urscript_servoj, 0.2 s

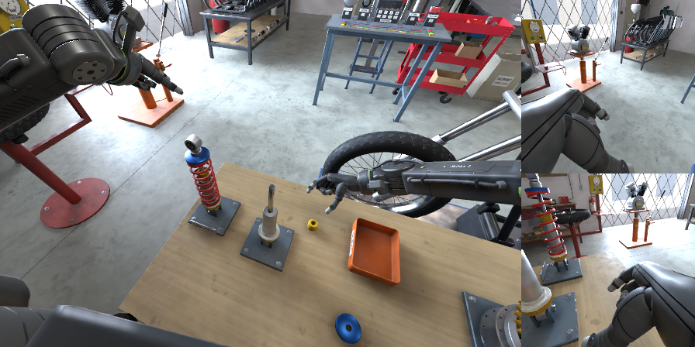R joints 101 37 -138 91 11 32 122, 487 -78 127, -47 52 -72, 73 68 2, 45, tips 13 0 105, 13 78 105, 5 37 62, -8 34 55, -17 33 50. L joints 96 76 -74 122 60 -75 112, 538 302 401, 52 -45 -73, -66 -75 0, 43, tips 13 0 104, 13 -75 107, 5 -36 62, -8 -34 55, -18 -33 50. Torso joints 747. Base. Camera 131 17 615, 65 13 -75, 20 -98 0
servoj([1.7588, 0.6510, -2.4162, 1.5816, 0.1865, 0.5590, 2.1347]) # right
rq_move(113) # right
set_thumb([0.013, 0.000, 0.105]) # right
set_index([0.013, 0.078, 0.105]) # right
set_middle([0.005, 0.037, 0.062]) # right
set_ring([-0.008, 0.034, 0.055]) # right
set_little([-0.017, 0.033, 0.050]) # right
servoj([1.6788, 1.3257, -1.2871, 2.1349, 1.0385, -1.3044, 1.9480]) # left
rq_move(118) # left
set_thumb([0.013, 0.000, 0.104]) # left
set_index([0.013, -0.075, 0.107]) # left
set_middle([0.005, -0.036, 0.062]) # left
set_ring([-0.008, -0.034, 0.055]) # left
set_little([-0.018, -0.033, 0.050]) # left
set_torso([0.747])
set_base([0.000, 0.000, 0.0000])

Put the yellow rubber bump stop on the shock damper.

servoj([1.5737, 0.5854, -2.3125, 1.2164, 0.0161, 0.8728, 2.1383]) # right
rq_move(114) # right
set_ring([-0.008, 0.033, 0.055]) # right
servoj([1.6778, 1.3273, -1.2872, 2.1357, 1.0387, -1.3026, 1.9478]) # left
set_thumb([0.012, 0.000, 0.104]) # left
set_index([0.013, -0.079, 0.105]) # left
set_ring([-0.009, -0.034, 0.055]) # left
